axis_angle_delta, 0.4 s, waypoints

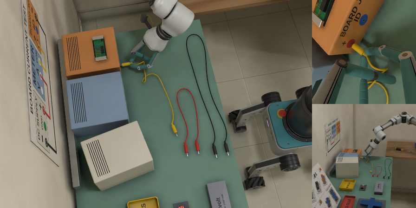R 734 -192 39, 59 1 -81, -81 -2 -59, 34, tips 0 53 155, 8 4 199, -8 4 199. Camera 719 504 1351, -4 -37 -93, -99 15 -2

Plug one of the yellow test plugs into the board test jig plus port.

position: 0.1 0.0 0.0; rotation: -0.76 -0.64 0.00 0.2; gripper: 3.3; thumb: 0.0 0.0 0.0; index: -1.6 -0.7 -0.5; middle: 1.6 -0.6 -0.5
